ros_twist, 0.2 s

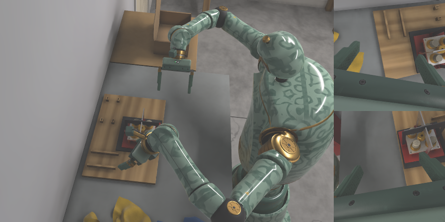R 461 -66 186, -6 73 -68, 100 8 0, 110. L 563 266 180, 54 -18 -82, -31 -95 0, 110. Camera 392 960 1234, 6 -65 -75, -99 -15 6

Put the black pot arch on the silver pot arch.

finished: true
